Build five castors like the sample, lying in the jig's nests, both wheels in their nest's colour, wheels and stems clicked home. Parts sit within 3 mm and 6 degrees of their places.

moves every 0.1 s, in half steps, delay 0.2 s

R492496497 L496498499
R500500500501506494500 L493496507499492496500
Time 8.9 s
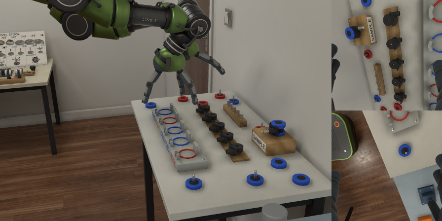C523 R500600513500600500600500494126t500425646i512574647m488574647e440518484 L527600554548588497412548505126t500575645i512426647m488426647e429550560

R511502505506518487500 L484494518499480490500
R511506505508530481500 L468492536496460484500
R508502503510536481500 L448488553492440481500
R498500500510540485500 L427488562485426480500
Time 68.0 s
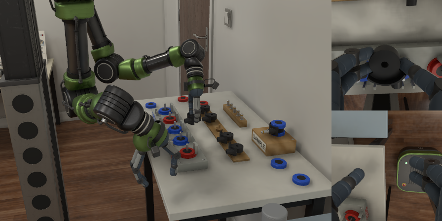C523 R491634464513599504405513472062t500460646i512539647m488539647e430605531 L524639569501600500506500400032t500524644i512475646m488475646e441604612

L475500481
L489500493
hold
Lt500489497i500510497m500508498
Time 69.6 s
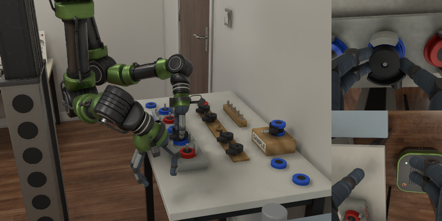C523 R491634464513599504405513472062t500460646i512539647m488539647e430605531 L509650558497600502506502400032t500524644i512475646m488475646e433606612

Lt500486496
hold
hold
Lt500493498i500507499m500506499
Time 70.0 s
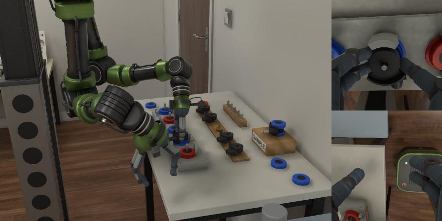C523 R491634464513599504405513472062t500460646i512539647m488539647e430605531 L509652558498600502506502400032t500524644i512475646m488475646e433606613

L498496502t500500499i500500501m500500501
L498494502t500501500i500498500m500498500
L498490500t500503500i500497500m500497500
L498478500t500503500i500497499m500496499
L502464500t500509501i500492500m500492500
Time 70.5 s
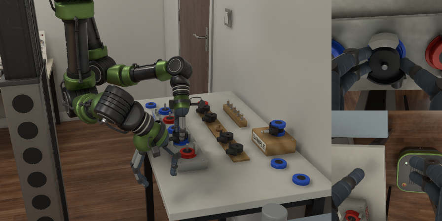C523 R491634464513599504405513472062t500460646i512539647m488539647e430605531 L510651558498600502506502400035t500525644i512473647m488473647e433606613

L522458495t500509501
L549462488
L586474475
L615484467500500498500t500502500
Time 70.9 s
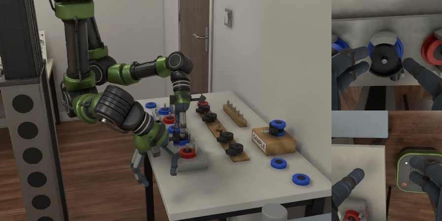C523 R491634464513599504405513472062t500460646i512539647m488539647e430605531 L511646558498600502506502400049t500533645i512467646m488467647e435606612

L634492463498500496500m500499500
L640496462
L638500462496500497500
L629500465
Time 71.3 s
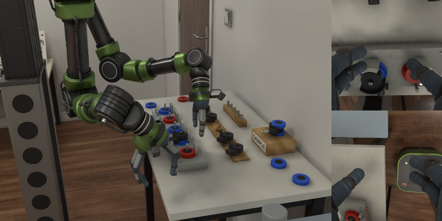C523 R491634464513599504405513472062t500460646i512539647m488539647e430605531 L529643552498600502506502400055t500536645i512465646m488465647e452600605

L603500473
L574500480
L539500491
hold
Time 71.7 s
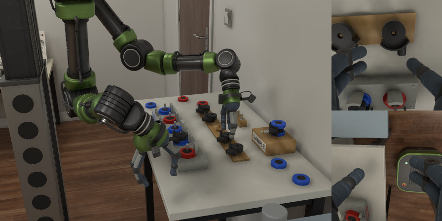C523 R491634464513599504405513472062t500460646i512539647m488539647e430605531 L553643545499600500506500400055t500537645i512465646m488465647e473586597

hold
hold
hold
L498516498500500498500
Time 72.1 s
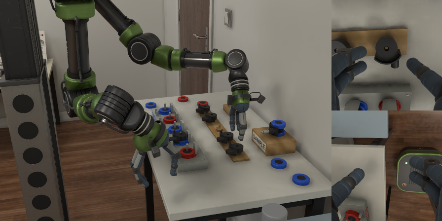C523 R491634464513599504405513472062t500460646i512539647m488539647e430605531 L558644544499600500506500400055t500537645i512465646m488465647e478581595

L498534498
L498552498
L498560500
L498554500
